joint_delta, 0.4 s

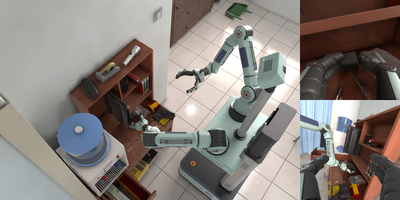R joints 19 37 3 135 68 80 -120, 500 -43 1035, 33 94 -3, 93 -32 16, 120, tips 0 -73 177, 15 69 178, -15 69 178. L joints 39 73 16 104 132 71 -149, 738 310 721, 95 -7 -31, -11 -99 -10, 39, tips 0 31 176, 15 -29 177, -15 -32 178. Torso joints 513. Camera -78 971 2614, 36 -40 -84, -76 -65 -2

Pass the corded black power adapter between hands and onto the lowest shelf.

R476529540469535481351473t500512500i500482500m500482500 L540417492652428547468486t500476491i500517495m500520494 T498
